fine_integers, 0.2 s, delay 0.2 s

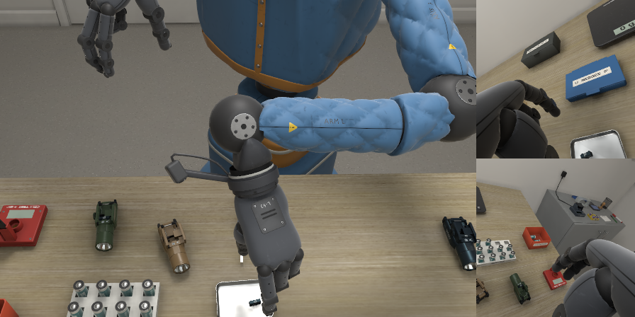R 497 111 1027, 4 14 -99, 100 -9 3, 86, tips 17 -5 124, 28 97 125, 6 98 125, -13 40 67. L 557 424 836, 0 0 -100, -35 -94 0, 55, tips 17 5 124, 28 -91 124, 6 -44 75, -13 -40 67. Camera 799 615 1397, -50 -48 -73, -70 72 0
49728,11127,102698,-22563,-20663,-1869,8587,1691,-465,12410,2819,9715,12474,560,9828,12460,-1312,4041,6672,55673,42425,83552,-30906,5582,47,5533,1693,462,12411,2759,-9074,12440,560,-4369,7548,-1310,-4024,6677

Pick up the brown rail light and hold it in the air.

52517,15373,93628,-22628,-17726,-5261,5422,1699,1191,12351,2678,8134,12483,560,8047,12460,-1352,4030,6706,55700,42452,83457,-30905,5580,49,3087,1706,-1367,10959,2609,-7324,10876,560,-4360,7611,-1305,-4031,6654
